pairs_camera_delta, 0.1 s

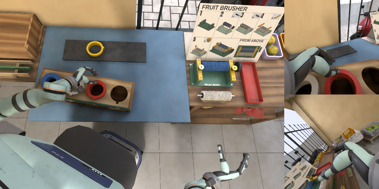R 322 204 631, 30 -88 37, 95 32 0, 81, tips 13 -10 103, 18 89 104, 3 89 105. L -214 -75 805, 57 18 80, 7 96 -27, 23, tips 13 -22 105, 18 -57 105, 3 -58 106. Base. Camera 896, 6 -31 -95

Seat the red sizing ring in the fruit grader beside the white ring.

R: position x=+0 y=+0 z=+0 | L: position x=-7 y=-34 z=-10 rotation rx=+0.4 ry=-2.0 rz=-6.2 grip=-1 thumb thumb_x=+0 thumb_y=+1 thumb_z=+0 index index_x=+0 index_y=+0 index_z=+0 middle middle_x=+0 middle_y=+2 middle_z=+0 | base forward=+0 left=+0 turn_left=+0.0
